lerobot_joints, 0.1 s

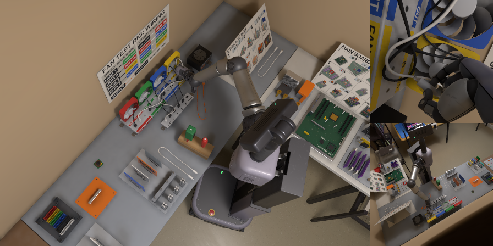R joints 116 57 11 89 13 44 -107, 510 -511 888, 5 -79 -62, 100 7 -2, 0, tips 15 33 90, 15 50 92, 5 39 51, -9 37 46. Torso joints 826. Base. Camera 286 414 2443, 7 -36 -93, -95 -29 5
{"j1.pos": 115.5, "j2.pos": 56.8, "j3.pos": 10.9, "j4.pos": 89.4, "j5.pos": 13.2, "j6.pos": 44.1, "j7.pos": -106.8, "grip.pos": 0, "thumb_x.pos": 15.2, "thumb_y.pos": 32.9, "thumb_z.pos": 89.7, "index_x.pos": 15.1, "index_y.pos": 50.1, "index_z.pos": 91.8, "middle_x.pos": 5.4, "middle_y.pos": 38.6, "middle_z.pos": 51.1, "ring_x.pos": -8.8, "ring_y.pos": 37.1, "ring_z.pos": 45.7, "t1.pos": 825.8, "forward.pos": 0.0, "left.pos": 0.0, "turn_left.pos": 0.0}

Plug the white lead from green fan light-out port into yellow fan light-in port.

{"j1.pos": 115.5, "j2.pos": 56.8, "j3.pos": 10.9, "j4.pos": 89.4, "j5.pos": 13.1, "j6.pos": 44.0, "j7.pos": -106.9, "grip.pos": 1, "thumb_x.pos": 17.2, "thumb_y.pos": 46.8, "thumb_z.pos": 80.3, "index_x.pos": 19.7, "index_y.pos": 29.5, "index_z.pos": 80.3, "middle_x.pos": 5.4, "middle_y.pos": 38.5, "middle_z.pos": 51.0, "ring_x.pos": -8.8, "ring_y.pos": 37.9, "ring_z.pos": 44.3, "t1.pos": 825.8, "forward.pos": -0.2, "left.pos": 0.1, "turn_left.pos": 0.0}
